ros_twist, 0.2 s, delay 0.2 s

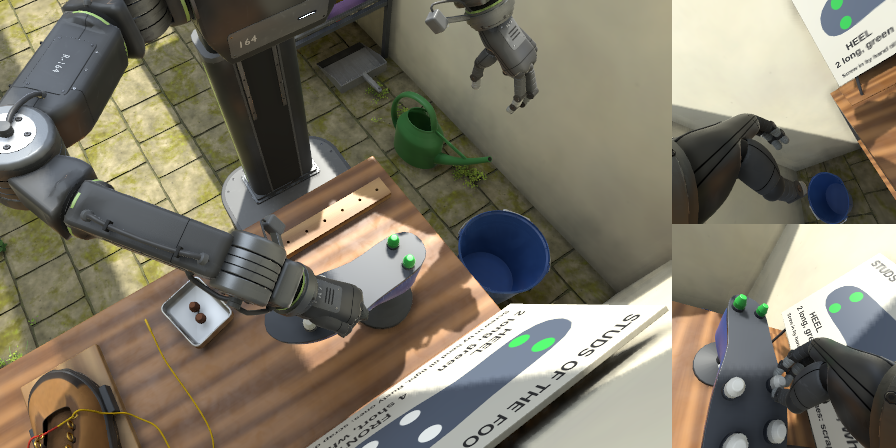R 591 -166 196, -1 -2 -100, 61 79 -2, 9, tips 11 30 103, 21 53 105, 5 50 104, -8 34 51, -17 33 46. L 449 206 286, 0 0 -100, -95 -32 0, 53, tips 13 -7 104, 20 -72 106, 5 -72 105, -8 -34 55, -18 -33 50. Base. Camera 762 -246 864, -39 20 -90, 52 86 -4

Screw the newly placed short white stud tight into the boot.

right_twist: {linear: {x: 0.004, y: -0.002, z: 0.001}, angular: {x: -0.02, y: -0.02, z: -1.98}}
right_gripper: {position: 0.000}
right_thumb: {thumb_x: -0.002, thumb_y: -0.019, thumb_z: 0.008}
right_index: {index_x: 0.001, index_y: 0.005, index_z: 0.002}
right_middle: {middle_x: -0.001, middle_y: 0.011, middle_z: 0.004}
right_ring: {ring_x: -0.005, ring_y: 0.002, ring_z: -0.006}
right_little: {little_x: 0.000, little_y: 0.000, little_z: 0.000}
left_twist: {linear: {x: 0.000, y: 0.000, z: 0.000}, angular: {x: 0.00, y: 0.00, z: 0.00}}
left_gripper: {position: 0.053}
left_thumb: {thumb_x: 0.000, thumb_y: 0.000, thumb_z: 0.000}
left_index: {index_x: 0.000, index_y: 0.000, index_z: 0.000}
left_middle: {middle_x: 0.000, middle_y: 0.000, middle_z: 0.000}
left_ring: {ring_x: 0.000, ring_y: 0.000, ring_z: 0.000}
left_little: {little_x: 0.000, little_y: 0.000, little_z: 0.000}
cmd_vel: {linear: {x: 0.000, y: 0.000}, angular: {z: 0.00}}
